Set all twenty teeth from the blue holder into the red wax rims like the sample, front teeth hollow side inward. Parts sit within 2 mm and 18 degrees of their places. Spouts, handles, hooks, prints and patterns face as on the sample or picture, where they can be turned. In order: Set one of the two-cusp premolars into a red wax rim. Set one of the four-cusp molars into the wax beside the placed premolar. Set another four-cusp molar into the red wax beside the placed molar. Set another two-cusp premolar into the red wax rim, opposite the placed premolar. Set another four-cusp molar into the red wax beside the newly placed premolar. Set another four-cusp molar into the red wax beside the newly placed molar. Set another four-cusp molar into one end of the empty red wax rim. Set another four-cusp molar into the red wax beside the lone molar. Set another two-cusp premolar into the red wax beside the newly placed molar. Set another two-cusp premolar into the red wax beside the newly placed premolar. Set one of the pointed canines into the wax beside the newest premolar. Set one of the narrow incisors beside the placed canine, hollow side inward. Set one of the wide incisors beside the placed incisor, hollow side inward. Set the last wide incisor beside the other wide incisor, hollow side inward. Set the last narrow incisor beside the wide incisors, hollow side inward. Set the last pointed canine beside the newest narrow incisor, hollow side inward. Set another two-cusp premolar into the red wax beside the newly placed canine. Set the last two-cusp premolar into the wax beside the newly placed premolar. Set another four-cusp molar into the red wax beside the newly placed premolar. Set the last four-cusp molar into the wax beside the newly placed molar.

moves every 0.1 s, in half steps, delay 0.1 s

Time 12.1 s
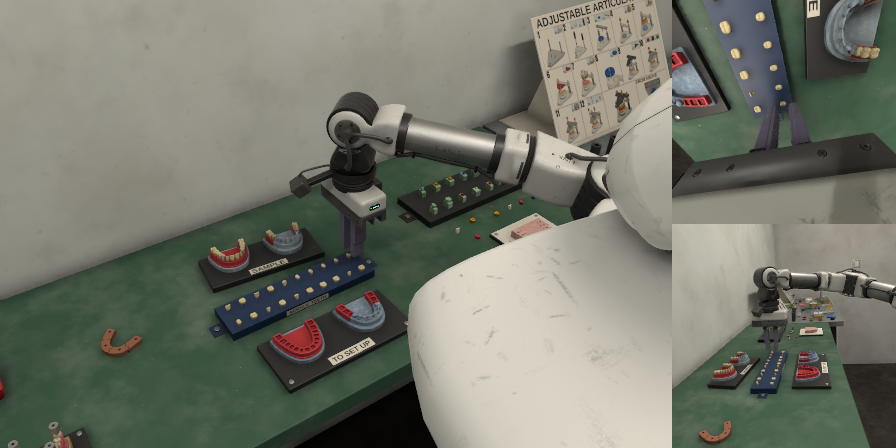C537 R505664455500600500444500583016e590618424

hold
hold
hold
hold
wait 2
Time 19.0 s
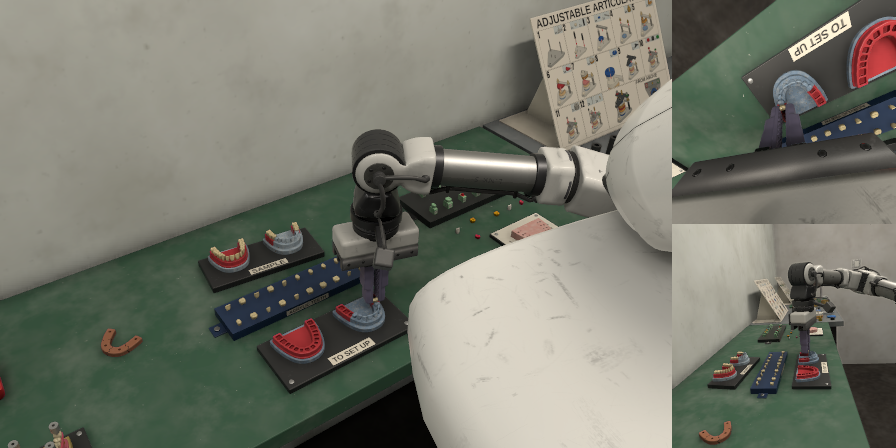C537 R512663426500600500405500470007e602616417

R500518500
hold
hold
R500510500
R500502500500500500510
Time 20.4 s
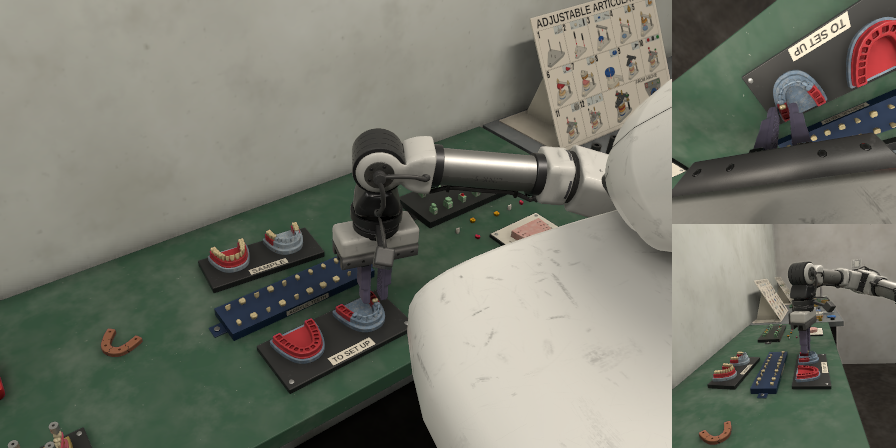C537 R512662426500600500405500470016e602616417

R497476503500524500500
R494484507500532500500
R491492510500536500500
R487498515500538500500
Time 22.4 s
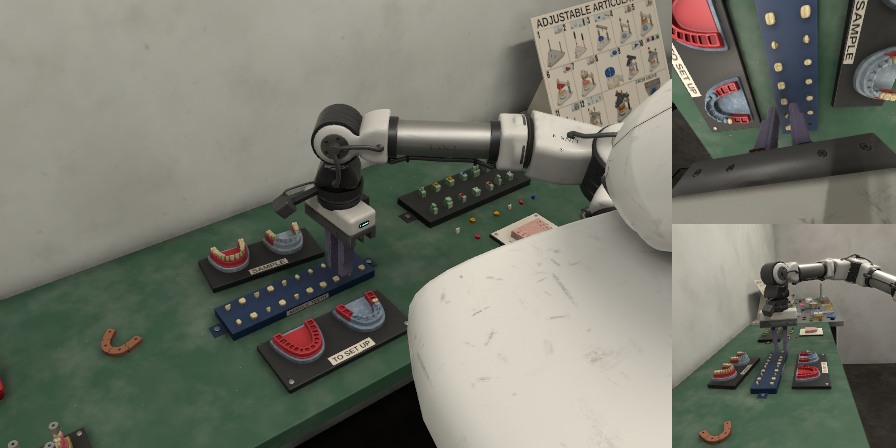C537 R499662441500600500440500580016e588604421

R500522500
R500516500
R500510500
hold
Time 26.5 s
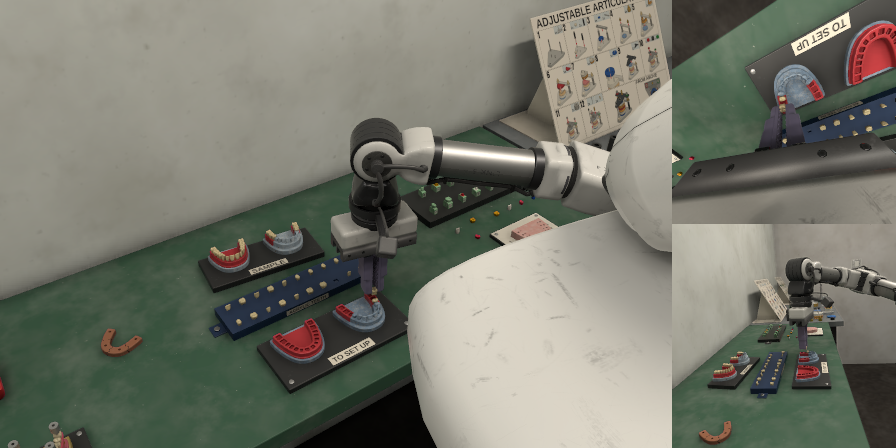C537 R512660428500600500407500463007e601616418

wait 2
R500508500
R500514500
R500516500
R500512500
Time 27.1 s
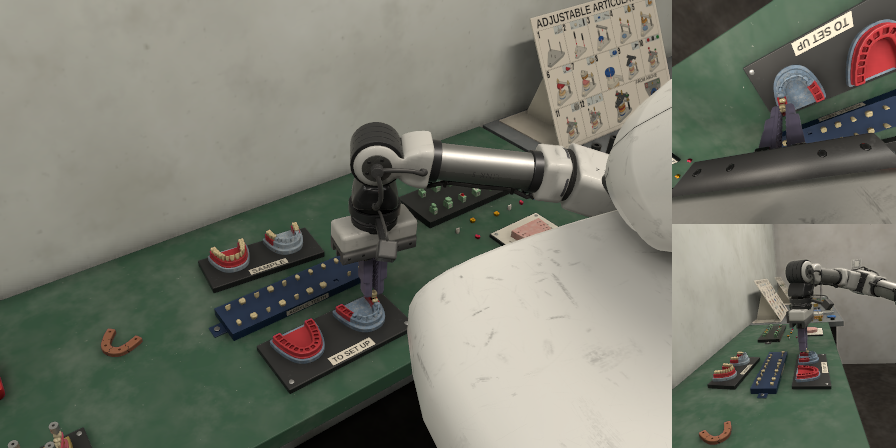C537 R512662428500600500407500464007e601616418

R500512500
R500512500
R500514500
R500518500
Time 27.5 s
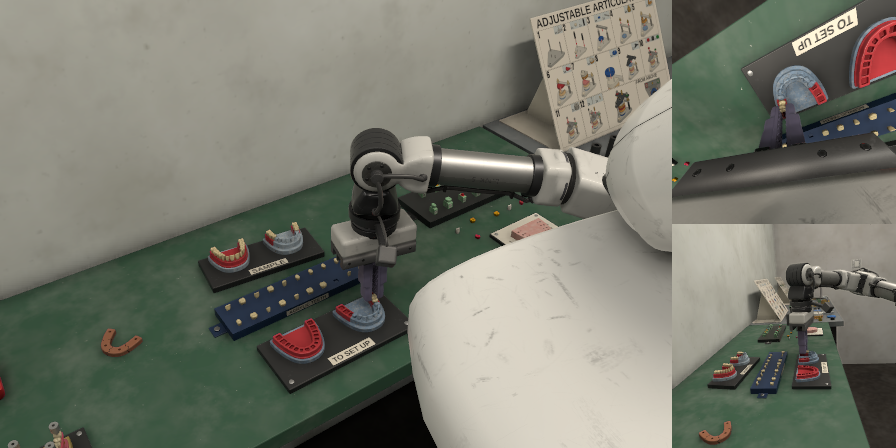C537 R512664428500600500407500464007e601618418

R500520500
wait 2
R500510500
R500502500500500500510
R500500500500500500509
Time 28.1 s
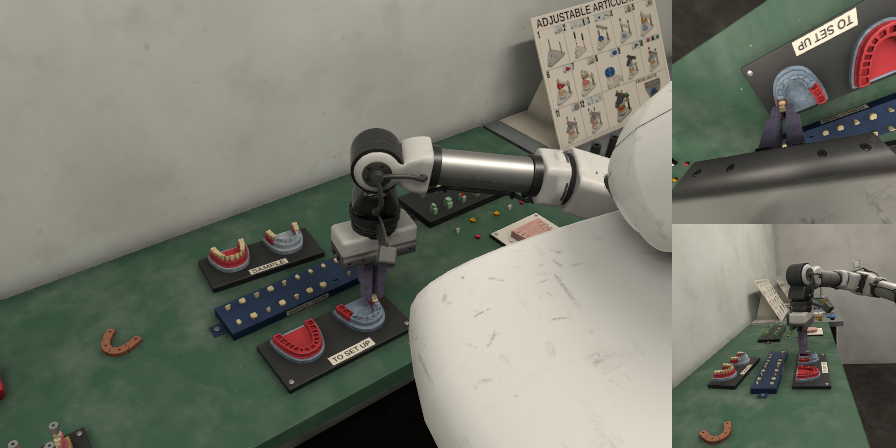C537 R512664428500600500407500464007e601618418

hold
hold
R498498499
R498490499
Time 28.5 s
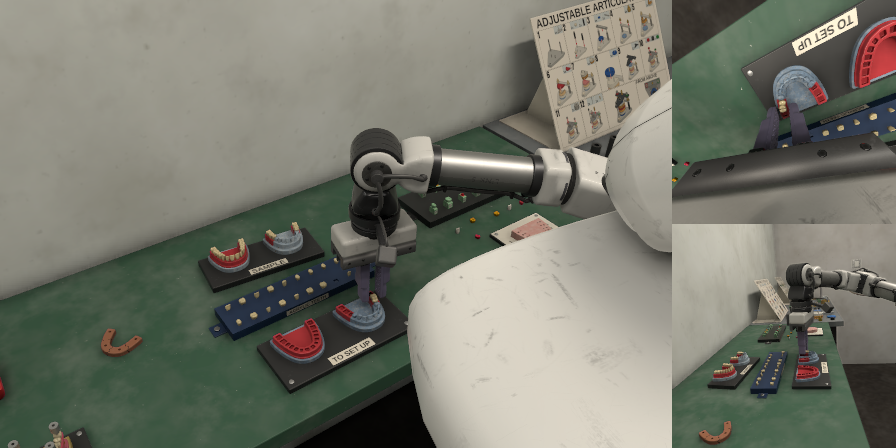C537 R512664428500600500407500464016e601618418

R500480500500502500500
R501474502500512500500
R500476506500524500500
R499484510500532500500e497474495
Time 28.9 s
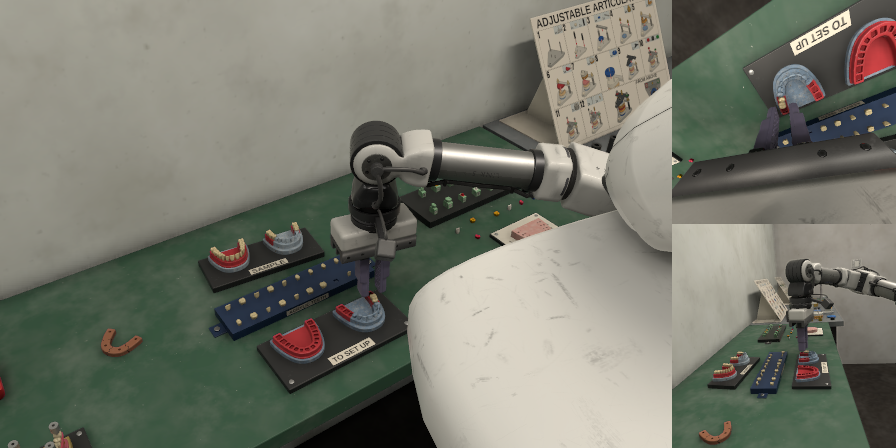C537 R512660428500600500406500467016e601616418

R498494514500538500500
R499498518500540500500
R498498522500540500500
R497498524500538500500
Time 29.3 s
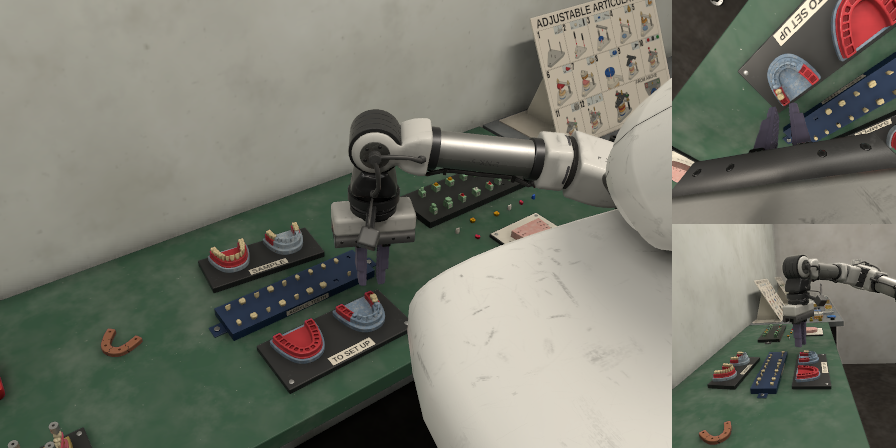C537 R511658431500600500400500492016e600611417

R497498524500538500500
R497498524500540500500
R497498524500540500500
R497500526500538500500
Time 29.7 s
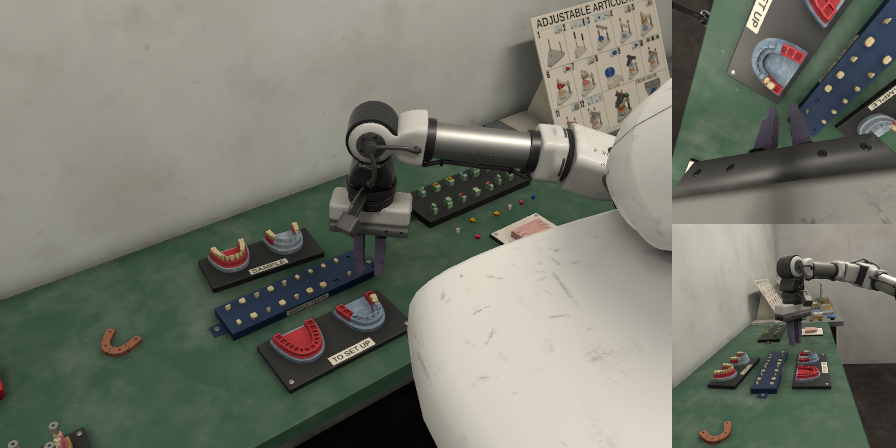C537 R511657436500600500402500520016e599609417

R497502526500538500500
R497502524500540500500
R497502524500540500500
R497504524500538500500
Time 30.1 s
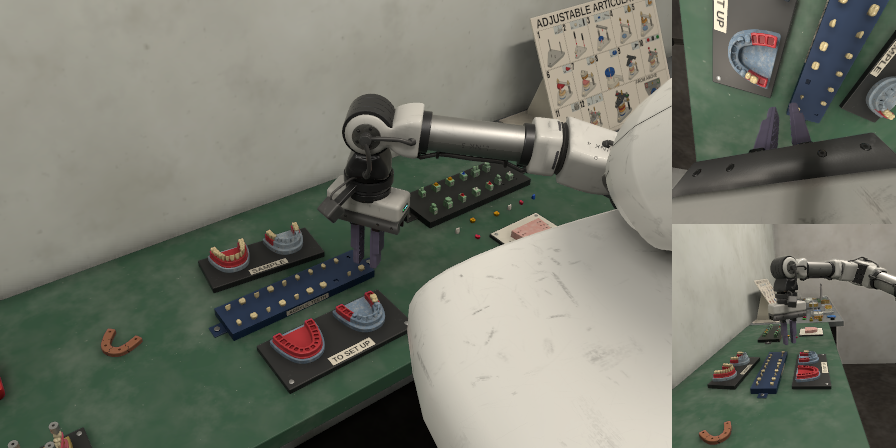C537 R510658441500600499412501547016e597607417

R497506524502538501500
R498512520502540501500
R499518516500540500500
R499522512500536500500
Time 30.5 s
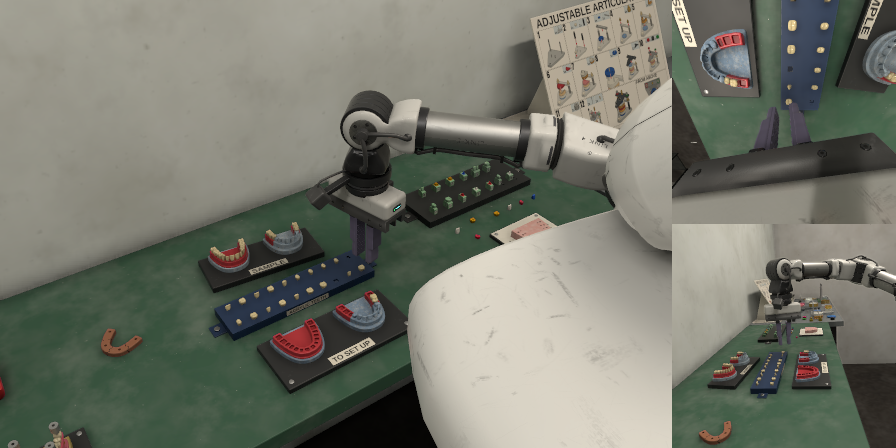C537 R509659446500600500428500570016e596606418

R500524508500530500500
R499524502500518500500
R500522500
R500516500
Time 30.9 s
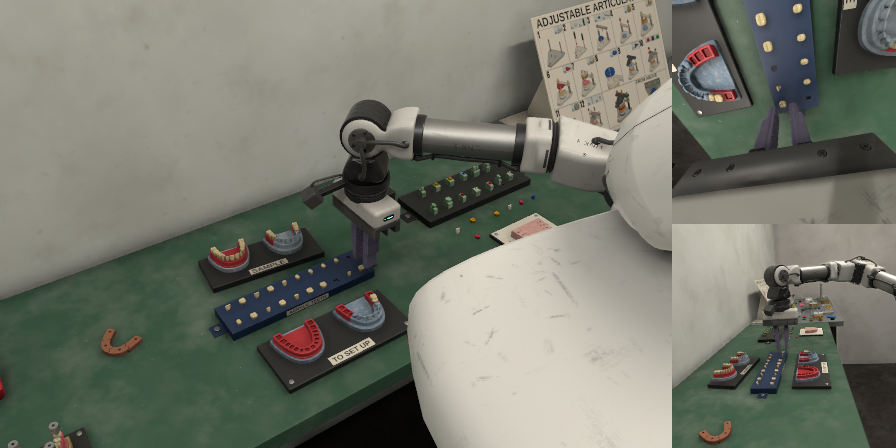C537 R509664447500600499445501583016e595607418

R500510500
hold
R500502500
hold
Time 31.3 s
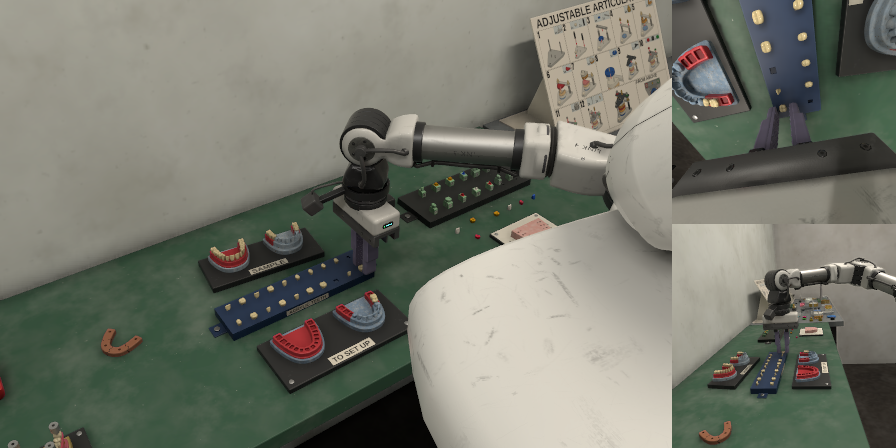C537 R509666447500600500445500584016e596608419

hold
R500500500500500500484
hold
hold
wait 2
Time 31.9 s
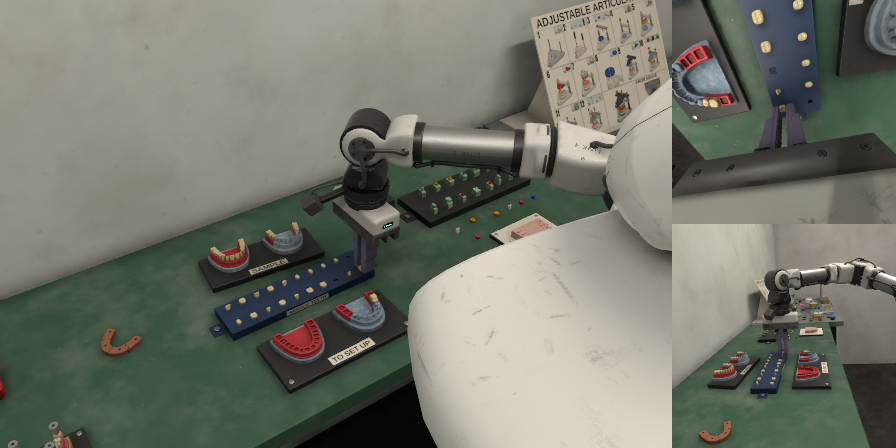C537 R509666447500600500445500583008e596608419

hold
R500496500
R500488500
R501480498500492500500
R501472498500482500500
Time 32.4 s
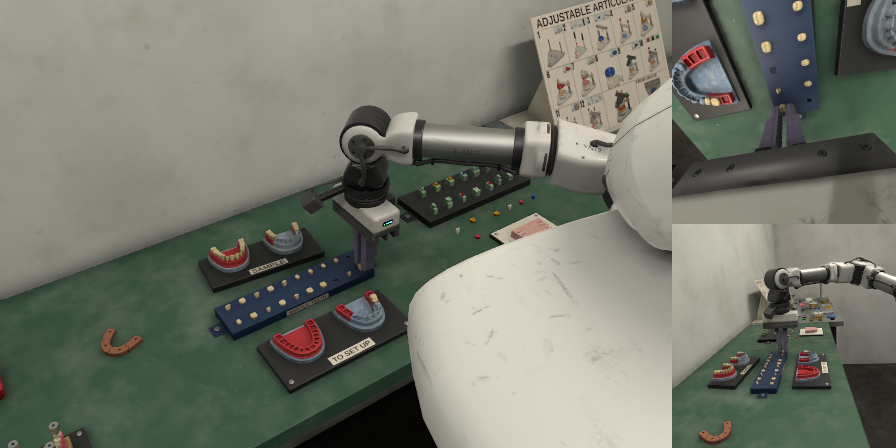C537 R509665447500600500445500583007e595607418

R501470496500472500500
R500472492500464500500
R499478487500462500500
R501488484500462500500
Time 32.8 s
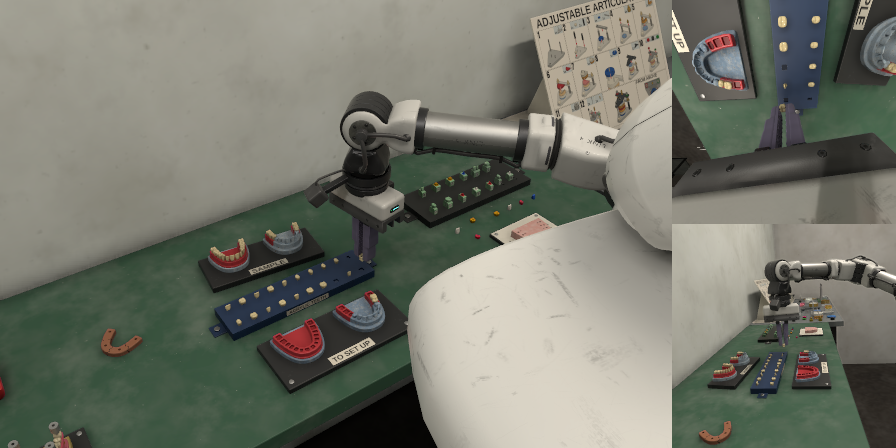C537 R509659446500600500428500569007e596606418

R501494482500462500500
R501498482500462500500
R501498482500462500500
R502498480500462500500
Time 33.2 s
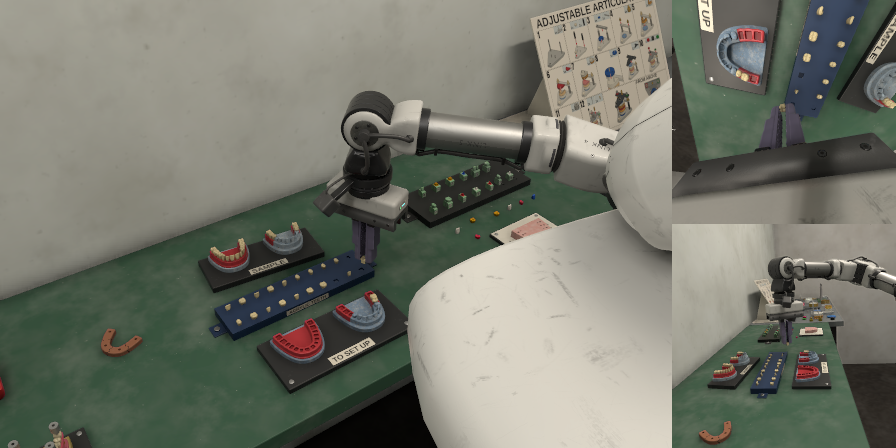C537 R510658442500600500412500547007e597607418

R502498480500462500500
R500500479498460499500
R499500481498460499500
R500502479500462500500
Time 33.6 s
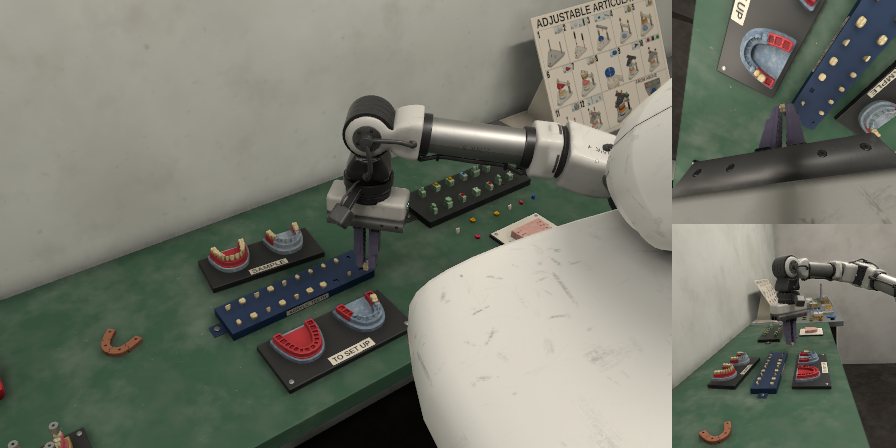C537 R510657438500600499402500520007e598609418

R502502480500462500500
R502502480500462500500
R501502482500462500500
R501502482500462500500
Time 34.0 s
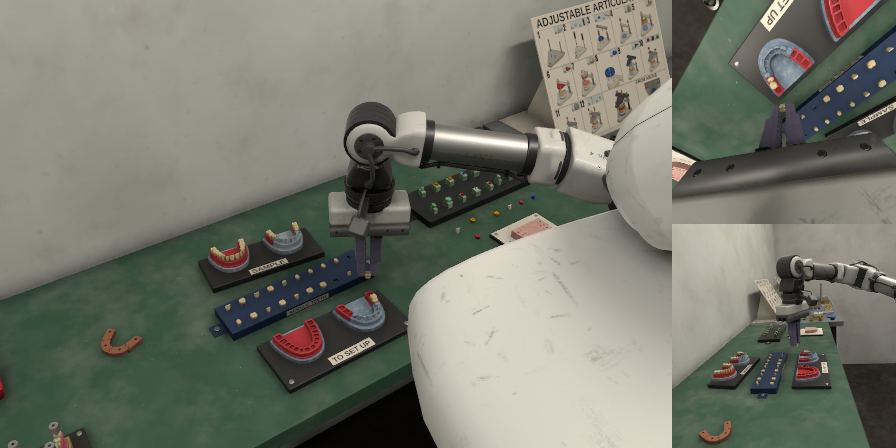C537 R510658434500600500400500493007e599611418

R501504484500462500500
R500504485500462500500
R501506490500464500500
R500510492500466500500
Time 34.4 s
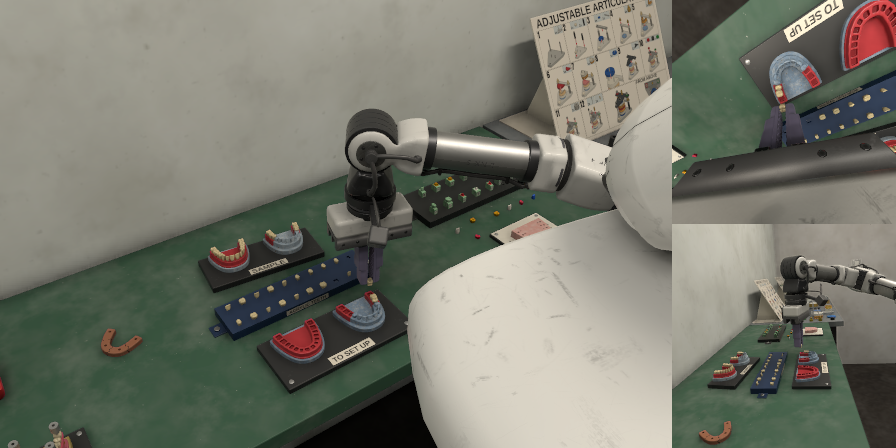C537 R510658431500600500406500466007e599614418

R501510496500476500500
R500506500500488500500
hold
R500500500
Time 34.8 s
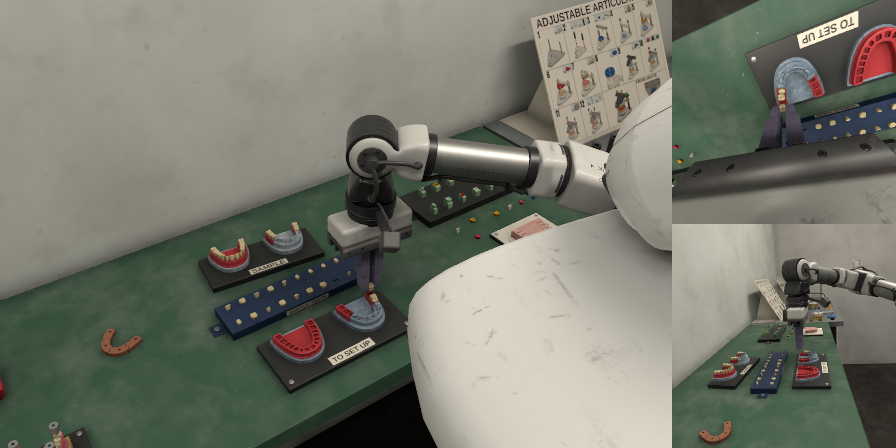C537 R510660430500600500412500453007e599616419

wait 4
R500506500
R500514500
R500516500
R500514500
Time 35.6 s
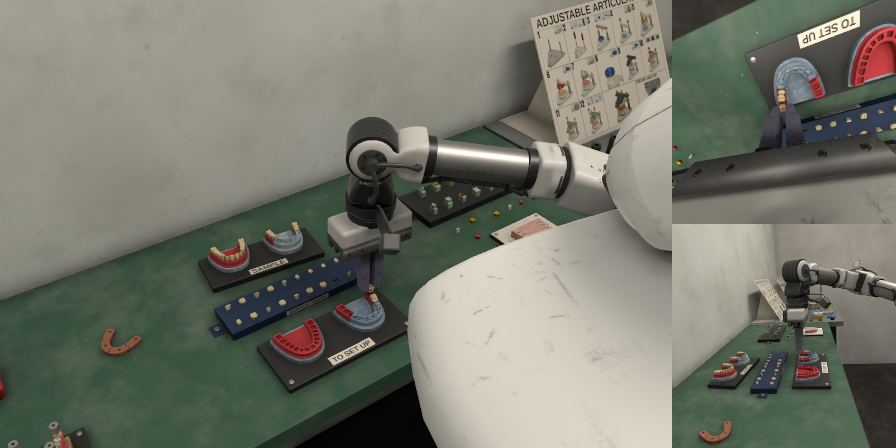C537 R510661430500600500412500453007e600617419

R500510500
R500510500
R500514500
R500518500
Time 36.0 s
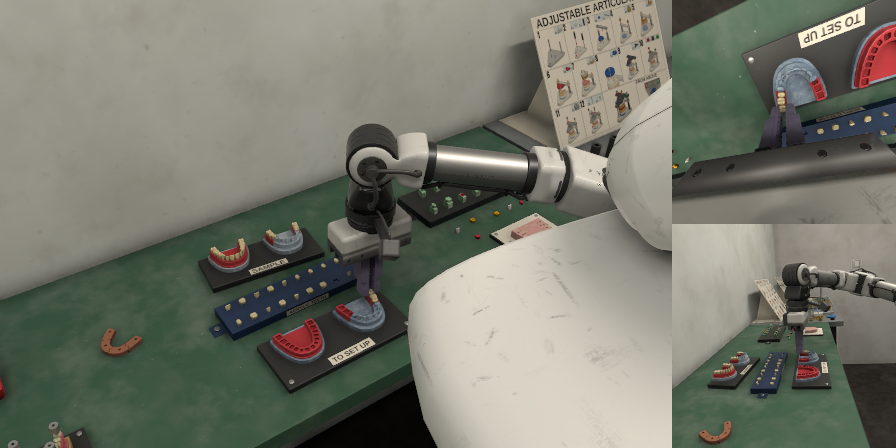C537 R510663430500600500412500453007e600618419

R500520500
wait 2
R500510500
R500502500500500500510
R500500500500500500509
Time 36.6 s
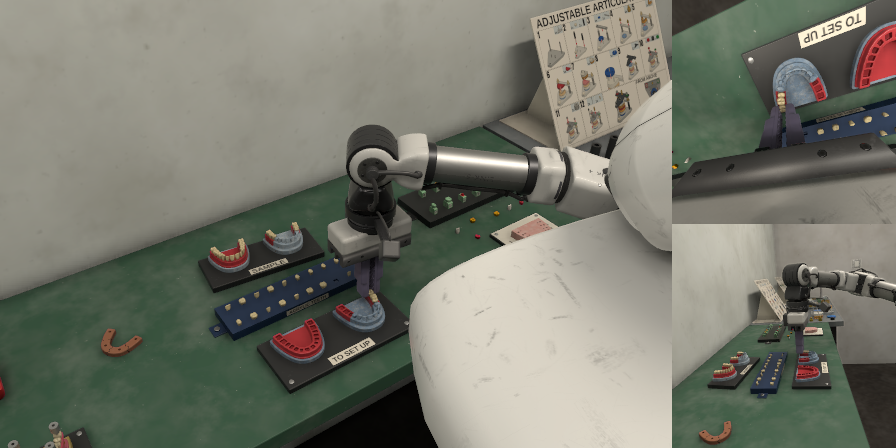C537 R510664430500600500412500453007e600618419

hold
hold
hold
hold
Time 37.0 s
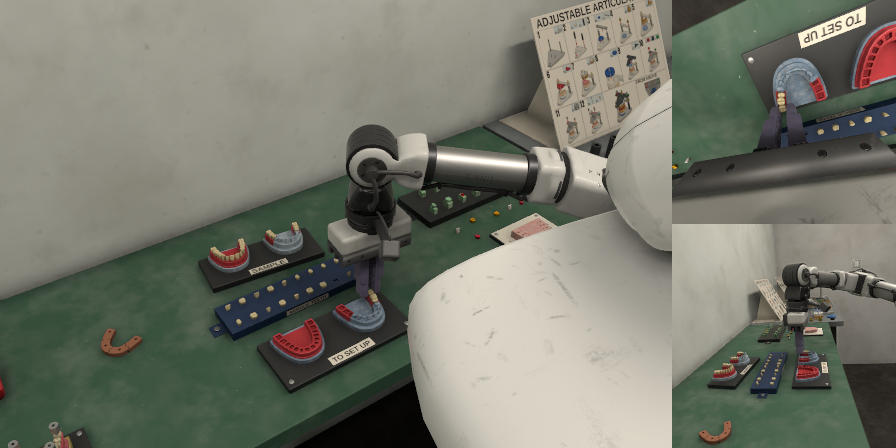C537 R510664430500600500412500453017e600618419

hold
R500490500
R500480500500502500500
R498474501500512500500
R497478503500524500500
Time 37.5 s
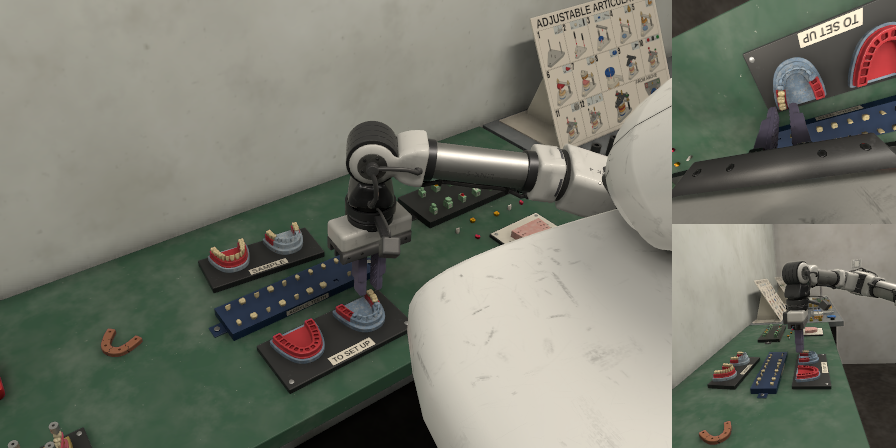C537 R510662430500600500412500453016e600617419

R494484507500532500500
R489492509500536500500
R484498514500538500500
R481500517500540500500
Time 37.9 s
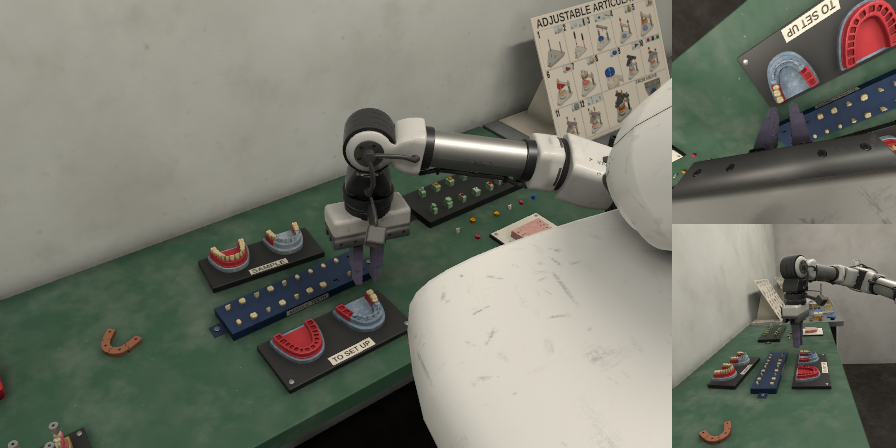C537 R509658431500600500404500472016e598613419

R480498519500540500500
R480498519500538500500
R478498519500538500500
R478498519500538500500
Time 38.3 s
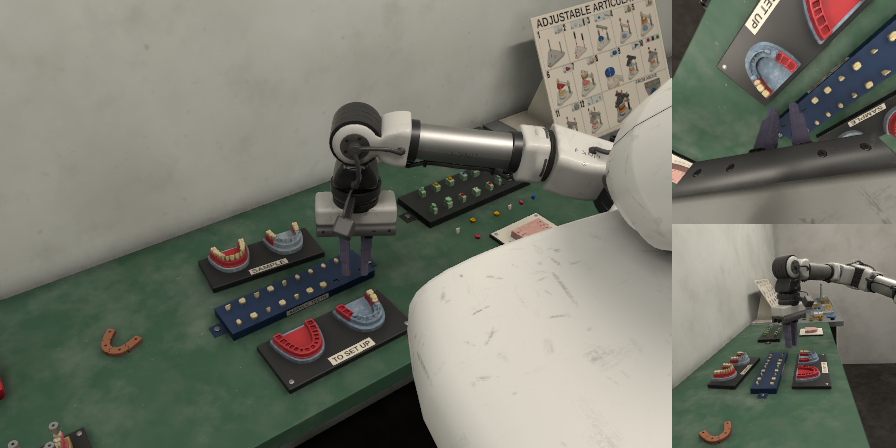C537 R505658435500600500400500500016e594611420

R478498519500538500500
R478500519500538500500
R479502521500538500500
R478502519500538500500
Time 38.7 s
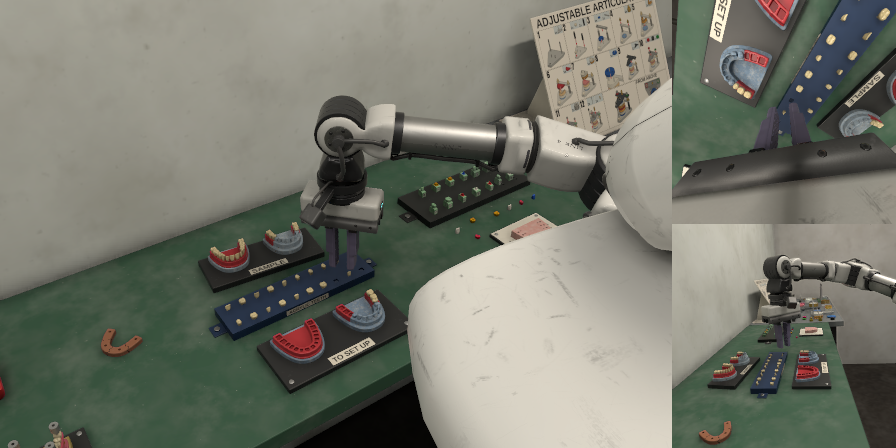C537 R500657439500600500404501528016e589608422

R478502519502538501500
R478502519502538501500
R480504519500538500500
R481506517500538500500
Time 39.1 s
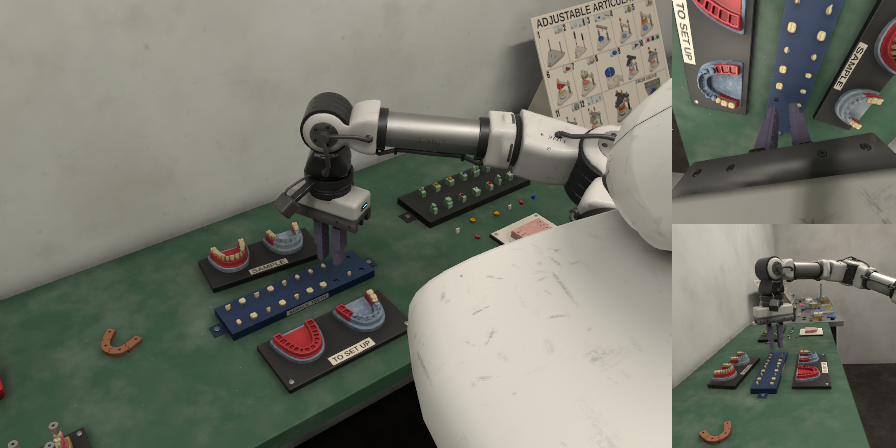C537 R496658443500600500415500553016e584606423

R484512514500538500500e483490501
R487518511500538500500
R491522508500536500500
R494524507499530502500
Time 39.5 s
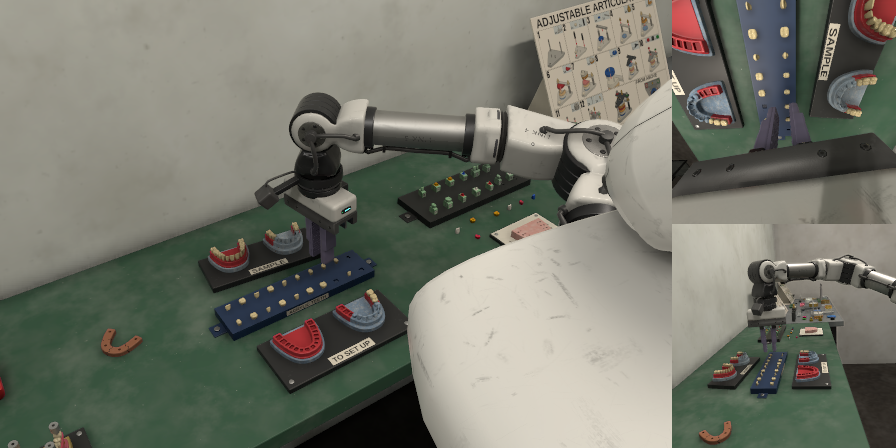C537 R492660446501600499433501574016e580605424

R499524504500518500500
R500522500
R499516498
R500510500
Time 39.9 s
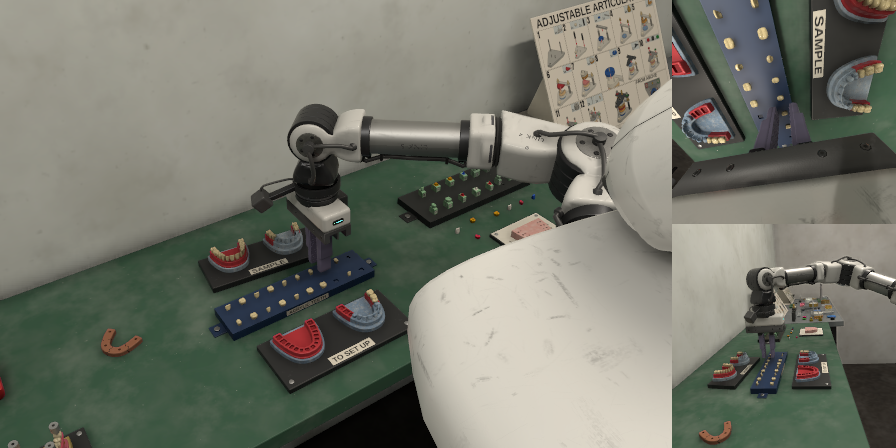C537 R491665447501600499445501583016e579606424

hold
R500502500
hold
hold
R500500500500500500484
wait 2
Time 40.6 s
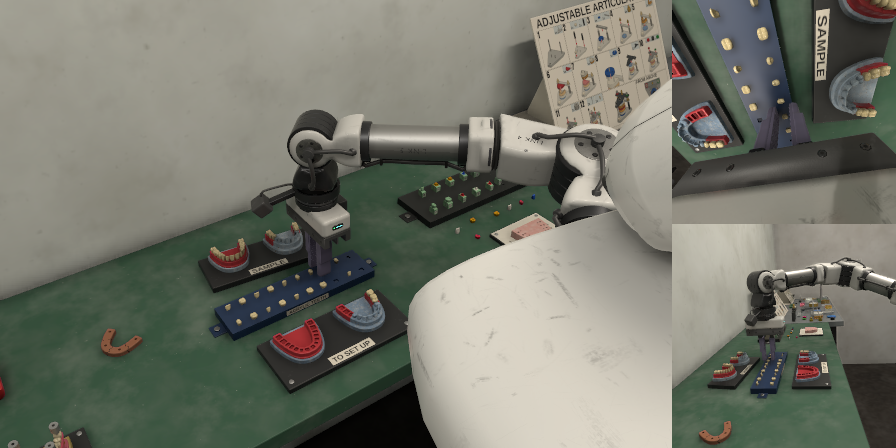C537 R491666447501600499445501583016e579607424

hold
hold
hold
R500498500
R500492500
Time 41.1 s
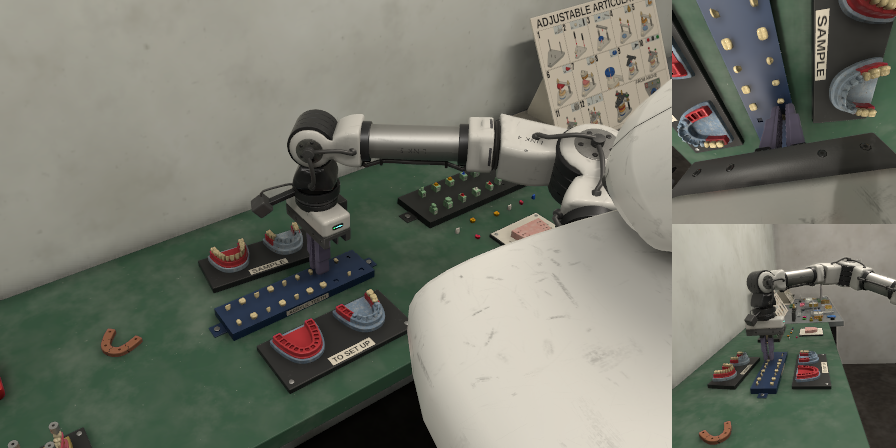C537 R491666447501600499445501583007e579607424

R500484500500502500500
R502476499500512500500
R504472495500524500500
R506470487500532500500
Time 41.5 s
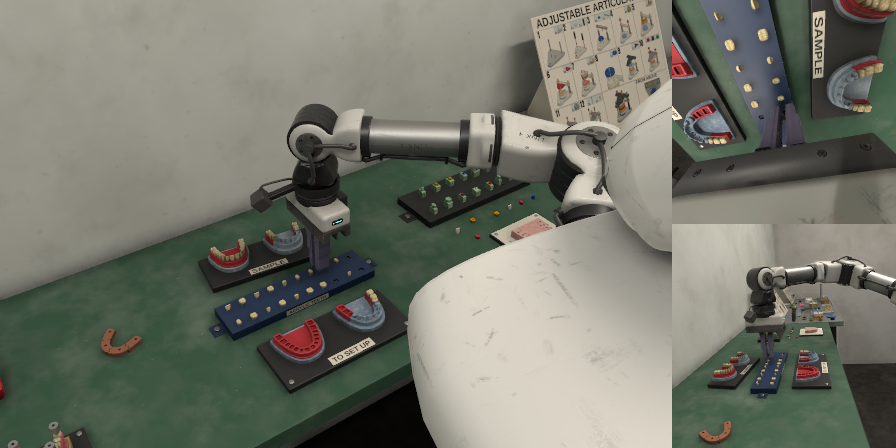C537 R492663447501600499447501585007e579605424

R508472479500536500500e512490493
R510482474500538500500e517508499
R511492470500536500500e520508497
R512498466500536500500
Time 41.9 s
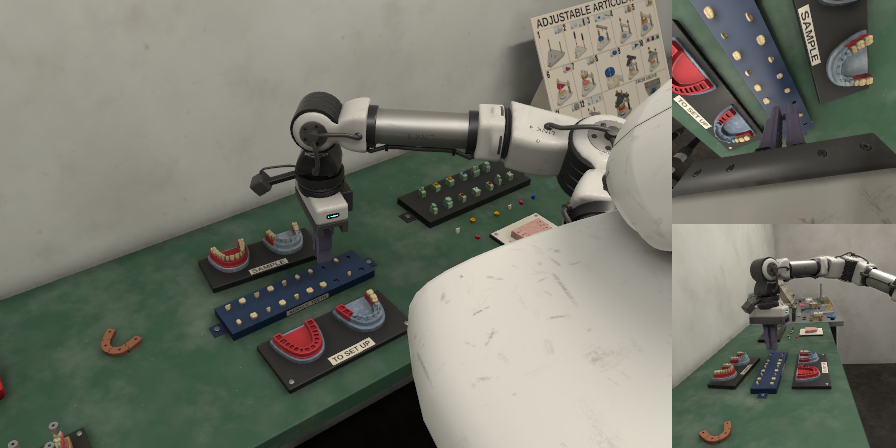C537 R493658443500600500470500595007e582603423

R514498465500536500500
R514498465500538500500e519500493
R514498466500538500500e519516499
R514500466500536500500e518510497
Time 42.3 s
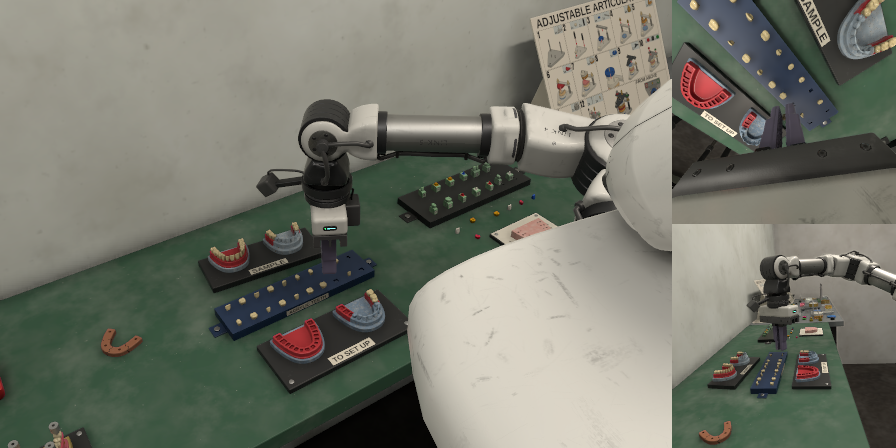C537 R496657436500600500496500600007e586602421

R512500466500536500500
R512502466498536499500
R514502466498536499500
R514502466500536500500e516502494
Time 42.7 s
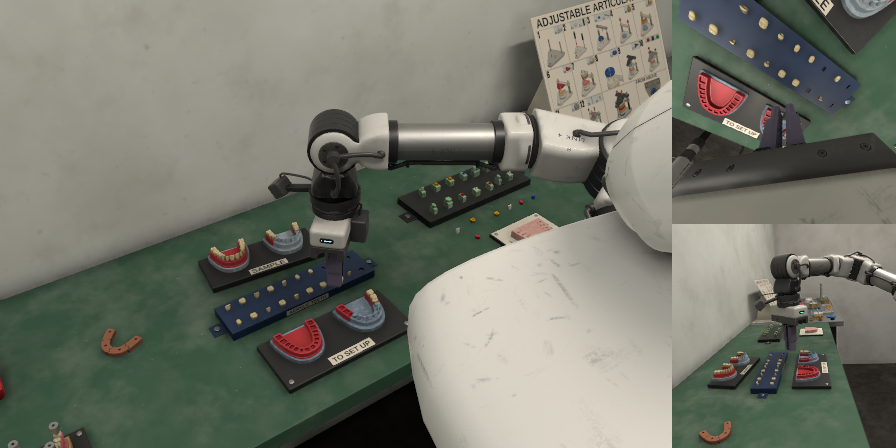C537 R499658429500600500522500597007e589602419

R514502466500538500500e516518501
R510504472500538500500e512516501
R509506477500536500500e510496494
R507508483500534500500
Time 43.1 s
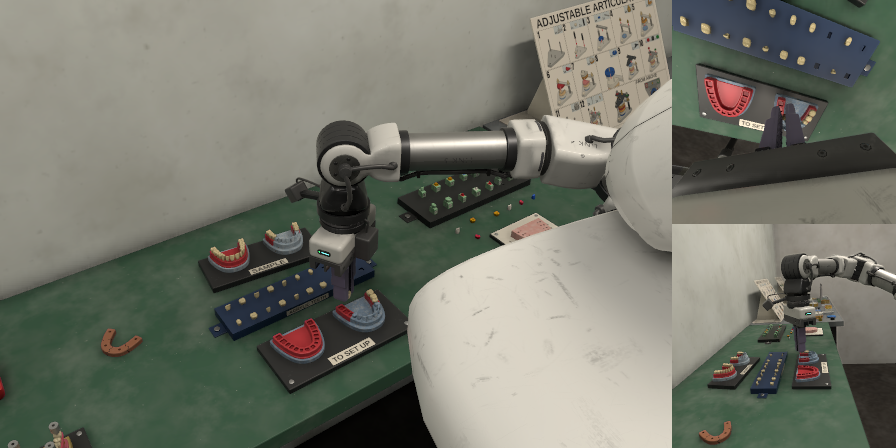C537 R501658422500600500548500588007e592603419

R505510491500530500500
R501508496500518500500
hold
hold
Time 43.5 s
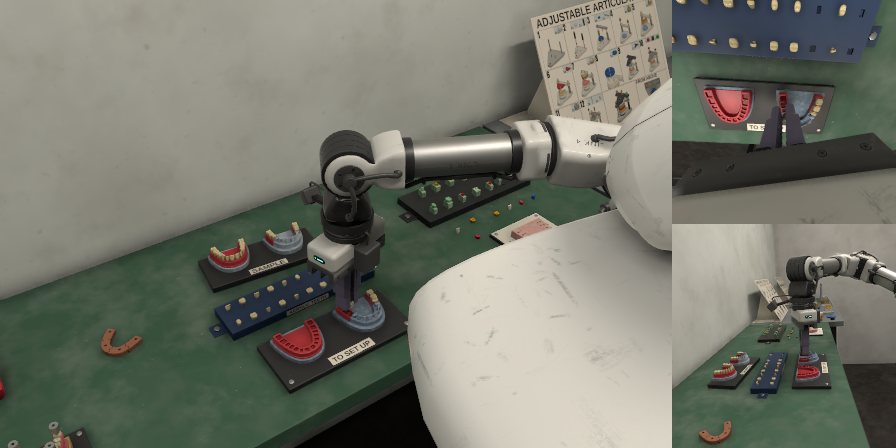C537 R502660420500600500564500577007e593601417

hold
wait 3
R500502500500516500500e502524509
R502506501500532500500e501530511
R501508502498540499500
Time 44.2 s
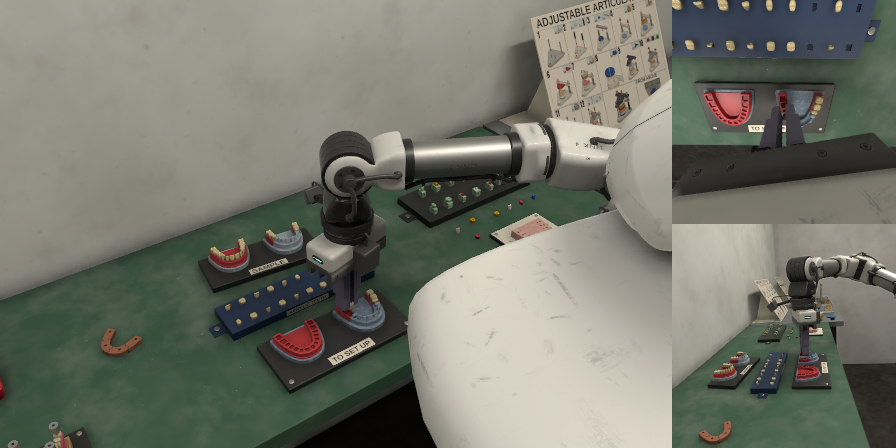C537 R502660420500600500570500572007e593603418

R501506502500540500500
R501504502500540500500
R501506502500538500500
R501504502500524500500
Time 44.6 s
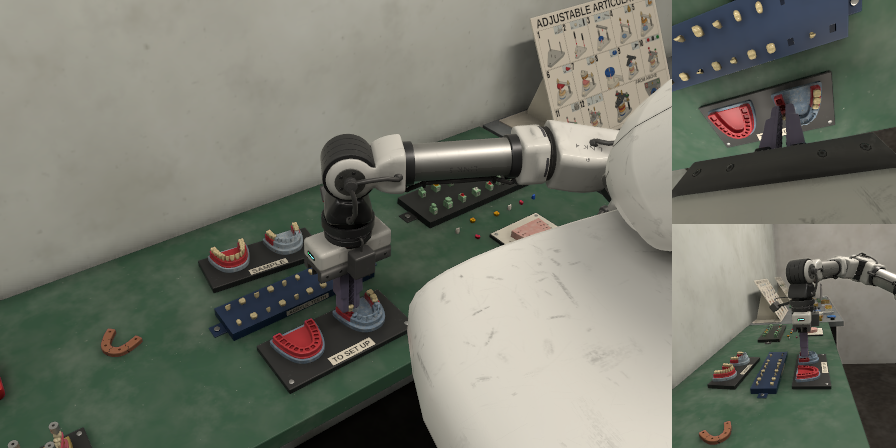C537 R503662420500600500587500549007e594603418

hold
hold
R498502499500490500500
R498506499500482500500
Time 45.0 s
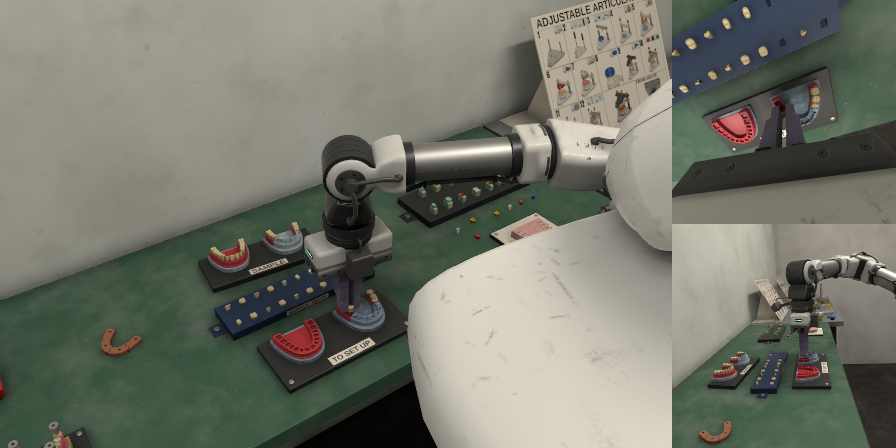C537 R503662420500600500590500543007e594602417

R500506500500484500500
R500506500
R500506500
R500508500
